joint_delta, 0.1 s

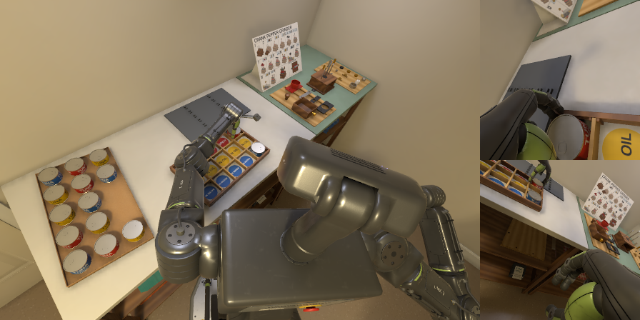R joints -48 49 64 134 88 -73 -15, 277 -400 144, 7 5 -100, 92 38 8, 28, tips 15 25 124, 24 68 125, 6 69 125, -10 40 66, -22 39 59. L joints 67 3 -59 43 36 -60 30, 693 45 45, -1 1 -100, -99 12 1, 78, tips 15 2 125, 24 -92 126, 6 -90 125, -10 -42 58, -22 -41 52. Torso joints 459. Base. Camera -90 165 851, 59 -14 -80, -7 -99 12

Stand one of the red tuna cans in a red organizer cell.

R500500500500500500500501t500500500i500500500m500500500r500500500l500500500 L500501500500500499499506t500499500i499495500m500493500r500501505l500501503 B500500500
